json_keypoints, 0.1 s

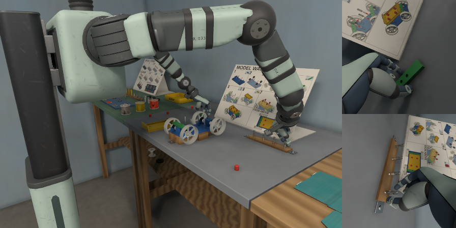R 617 -308 33, 38 -16 -91, 50 87 6, 11, tips 13 23 105, 13 56 106, 5 37 62, -9 33 55. L 650 171 13, 0 0 -100, -87 50 0, 19, tips 13 -17 105, 12 -61 105, 5 -36 62, -8 -33 56. Base. Camera -120 -728 374, 51 81 -28, 84 -54 -4
{"right": {"points": [571.1, -289.0, 142.5, 608.9, -321.3, 32.3, 624.2, -294.6, 34.0], "thumb": [12.7, 22.8, 104.7], "index": [12.6, 56.0, 105.6], "middle": [5.3, 36.5, 62.3], "ring": [-8.5, 33.5, 55.1]}, "left": {"points": [649.6, 170.5, 132.6, 633.2, 180.2, 12.5, 666.7, 160.9, 12.6], "thumb": [13.1, -17.4, 104.7], "index": [12.4, -60.8, 105.2], "middle": [5.3, -36.3, 62.4], "ring": [-8.4, -33.3, 55.7]}, "base": [0.0, 0.0, 0.000]}

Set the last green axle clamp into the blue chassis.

{"right": {"points": [571.0, -288.8, 142.5, 609.0, -321.0, 32.2, 624.2, -294.3, 33.9], "thumb": [12.8, 22.5, 104.9], "index": [13.0, 55.5, 105.4], "middle": [5.2, 36.7, 61.7], "ring": [-8.5, 33.5, 55.2]}, "left": {"points": [649.0, 171.2, 131.7, 633.2, 180.6, 11.6, 666.3, 161.6, 11.8], "thumb": [13.0, -18.2, 104.6], "index": [12.0, -61.0, 105.2], "middle": [5.2, -36.6, 62.6], "ring": [-8.0, -33.3, 56.1]}, "base": [0.0, 0.1, 0.000]}
